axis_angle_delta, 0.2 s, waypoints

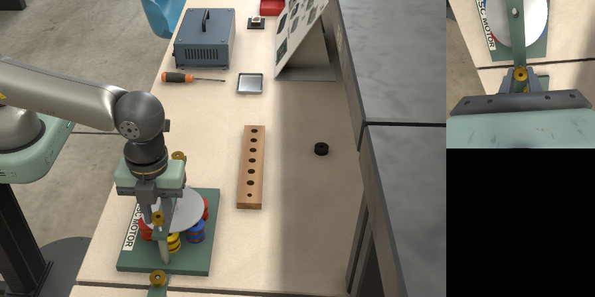R 527 -372 151, 0 0 -100, 100 0 0, 25. Camera 726 -932 782, -10 76 -64, 99 10 -4

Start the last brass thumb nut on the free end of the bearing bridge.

position: 0.0 0.0 -0.5; gripper: 1.5
